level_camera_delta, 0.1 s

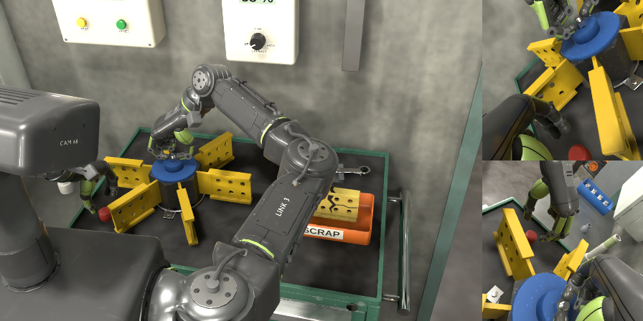R -191 697 905, 1 100 0, -99 1 13, 5, tips 18 33 105, 18 61 108, 7 44 71, -10 40 63, -21 39 57. L -350 745 835, 0 100 1, -41 1 -91, 43, tips 15 -18 125, 24 -76 125, 6 -76 125, -10 -40 66, -21 -39 59. Base. Camera 1762, -4 62 79, 100 6 0

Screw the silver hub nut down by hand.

R502499500500548501495t500508497i502489495m500500497r500500497l501500498 L500500500500500500501t500501500i500499500m500500500r500500500l501500500 B500500500
